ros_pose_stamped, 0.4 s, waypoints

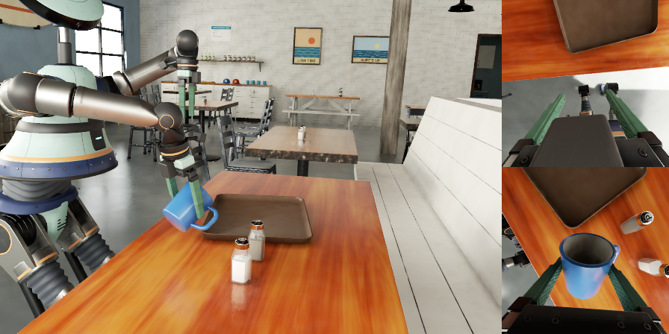R 545 -317 116, 14 24 -96, 83 -56 -2, 79. L 398 105 300, 0 0 -100, 0 -100 0, 80. Camera 882 -1326 439, -18 96 -20, 98 19 3
right_pose: {position: {x: 0.5452, y: -0.3169, z: 0.1165}, orientation: {x: -0.874, y: -0.464, z: -0.119, w: 0.077}}
right_gripper: {position: 0.0790}
left_pose: {position: {x: 0.3976, y: 0.1052, z: 0.2998}, orientation: {x: 1.000, y: 0.001, z: 0.000, w: 0.000}}
left_gripper: {position: 0.0800}

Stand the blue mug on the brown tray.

right_pose: {position: {x: 0.5836, y: -0.1585, z: 0.1224}, orientation: {x: -0.820, y: -0.453, z: -0.300, w: 0.180}}
right_gripper: {position: 0.0694}
left_pose: {position: {x: 0.3974, y: 0.1052, z: 0.2999}, orientation: {x: 1.000, y: 0.001, z: 0.000, w: 0.000}}
